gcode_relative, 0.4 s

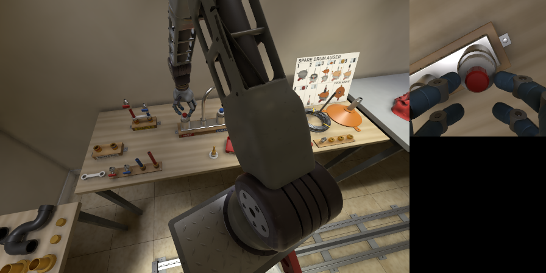R 768 -28 143, 0 0 -100, 68 73 0, 33, tips 19 -24 147, 18 24 146, -18 23 146, -18 -23 146. Base. Head -28 54. Camera 199 156 721, 53 -27 -81, -46 -89 0

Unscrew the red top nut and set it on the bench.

G91 G1 X-14.5 Y-4.7 Z-0.2 A0.0 B0.0 C-49.6 S32.6
M100 (ring) 0.0 -1.1 -0.2
